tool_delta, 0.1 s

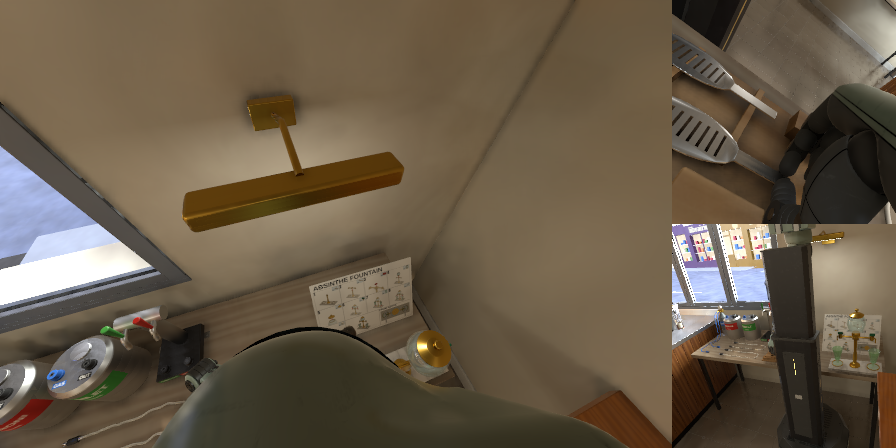R -343 1029 -31, 1 100 -2, 29 -2 -96, 0, tips 22 43 128, 25 67 131, 8 52 84, -13 48 75. Base. Head -18 50. Camera 1042, 0 77 64, 100 0 0

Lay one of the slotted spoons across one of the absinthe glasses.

R500500500t500504498i501496498m500500497r500500498 B500500500 E500500
